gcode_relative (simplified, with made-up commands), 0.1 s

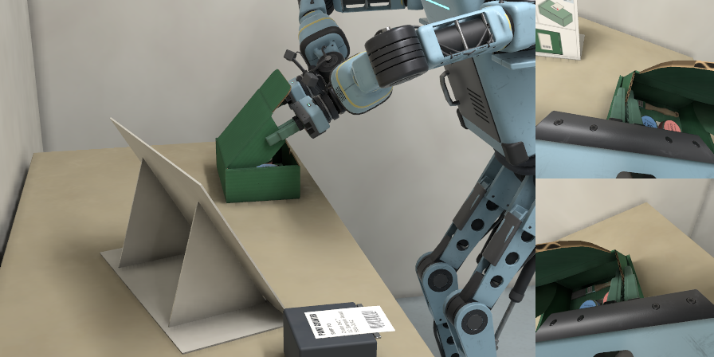R 552 -106 141, 89 -5 -46, -9 -99 -7, 2. L 550 115 139, 88 4 -46, 8 -100 6, 2. Base. Camera 789 1881 671, -12 -94 -33, -99 13 -1

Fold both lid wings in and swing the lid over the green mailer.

T1 G91 G1 X-2.5 Y0.1 Z-3.1 A0.0 B-1.9 C0.1 S0.0
T2 G91 G1 X-2.4 Y0.1 Z-2.6 A0.0 B-1.7 C-0.1 S16.3
